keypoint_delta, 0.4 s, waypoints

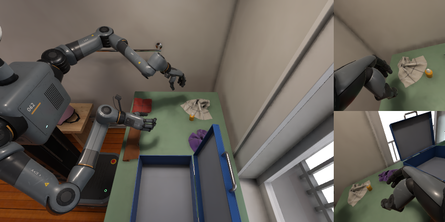R -103 663 526, 54 58 60, 74 0 -67, 45, tips 17 16 123, 26 78 125, 6 78 124, -15 78 121. L 51 638 744, 6 100 -5, -86 2 -52, 43, tips 17 -17 123, 26 -76 125, 6 -76 125, -15 -76 121. Base. Camera 825, -2 76 65, 100 2 0

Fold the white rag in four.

R500500500497500503503500497t500500500i500500500m500500500r500500500 L566606504495501517487501512t500500500i500500500m500500500r500500500 B500500500
